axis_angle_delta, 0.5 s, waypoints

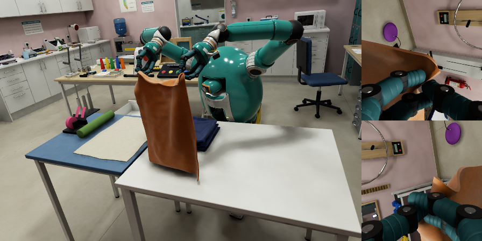R 657 -19 1249, 85 12 -51, -51 -5 -86, 0, tips 0 0 143, 12 -5 141, -12 9 145. L 653 221 1252, 85 -17 -49, 48 -9 87, 0, tips 0 9 144, 12 -4 146, -12 8 142. Base. Camera 1318 816 1476, -66 -63 -41, -65 75 -10

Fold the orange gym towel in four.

right position: 0.1 -0.2 2.9; thumb: 0.0 2.7 -2.0; index: 0.0 -1.2 -0.8; middle: 0.0 -2.5 -1.2
left position: 0.1 0.3 2.9; rotation: -0.13 -0.95 -0.27 0.1; thumb: 0.0 -3.0 -2.1; index: 0.0 2.5 -1.4; middle: 0.0 1.4 -1.0
base: 0.0 0.0 0.0
